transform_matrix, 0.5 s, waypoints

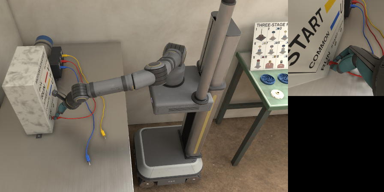R 626 245 55, 65 37 -66, -2 -87 -50, 0, tips 13 31 104, 13 50 106, 6 38 53. Base. Camera 357 981 943, -11 -68 -73, -99 12 4
matrix: 0.757 -0.017 0.653 0.626 -0.335 -0.868 0.366 0.245 0.561 -0.496 -0.663 0.055; gripper: 0.000; thumb: 0.013 0.031 0.104; index: 0.013 0.050 0.106; middle: 0.006 0.038 0.053
base: 0.000 0.000 0.000

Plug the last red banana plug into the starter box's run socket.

matrix: 0.754 -0.009 0.657 0.635 -0.333 -0.867 0.370 0.248 0.567 -0.498 -0.657 0.055; thumb: 0.018 0.066 0.083; index: 0.022 0.012 0.081
